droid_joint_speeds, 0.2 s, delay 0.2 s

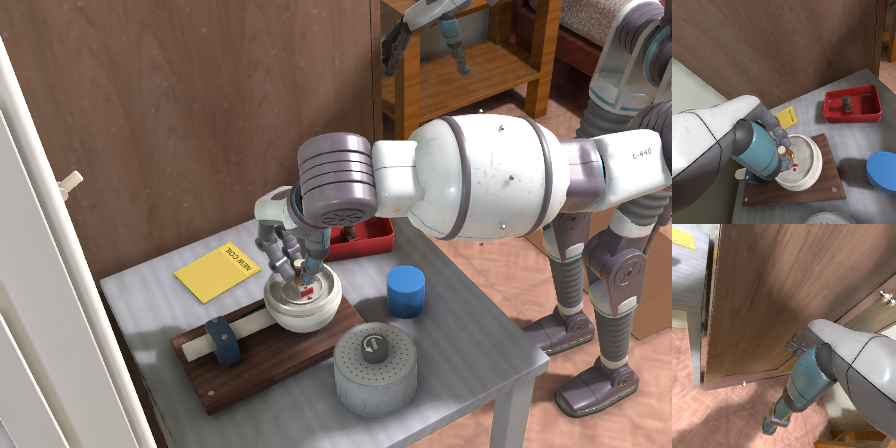R joints -5 33 -29 142 -13 -99 65, 358 -193 882, 0 -1 -100, 89 -47 0, 119, tips 21 -14 152, 30 130 154, 6 130 155. L joints 50 30 -24 68 70 -81 -57, 777 282 928, 0 0 -100, -40 91 0, 7, tips 21 -42 153, 30 -74 155, 5 -64 153. Torso joints 567. Base. Camera 951 1017 1659, -23 -72 -66, -94 35 -6

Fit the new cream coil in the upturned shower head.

[0.00, 0.00, 0.00, -0.01, 0.01, 0.00, 0.00, 0.00, 0.000, 0.000, 0.000, 0.000, 0.000, 0.000, 0.000, 0.000, 0.000, 0.00, -0.01, 0.00, -0.03, 0.00, 0.00, -0.02, 0.92, 0.000, 0.000, 0.000, -0.001, -0.006, 0.001, -0.001, -0.010, 0.001, 0.002, 0.000, 0.000, 0.00]
